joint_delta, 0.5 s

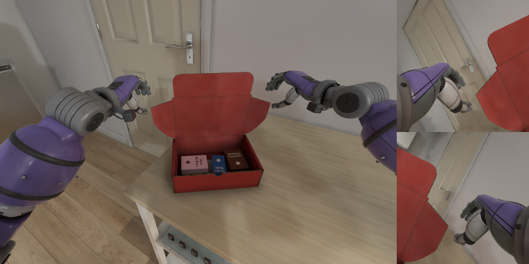R joints 97 42 -51 82 67 -28 8, 743 -155 961, 53 39 -75, 71 27 65, 45, tips 15 17 125, 21 77 125, 4 77 125, -12 77 122. L joints 67 39 -16 115 19 -59 37, 655 235 961, 65 -12 -75, -76 -6 -64, 45, tips 15 -17 125, 21 -77 125, 4 -77 125, -13 -77 122. Torso joints 301. Base. Camera 205 12 1197, 80 11 -60, 13 -99 0

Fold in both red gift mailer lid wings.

R485491510535427485567501t500500500i500500500m500500500r500500500 L510481487500481487504499t500500500i500501500m500501500r500500500 B500500500
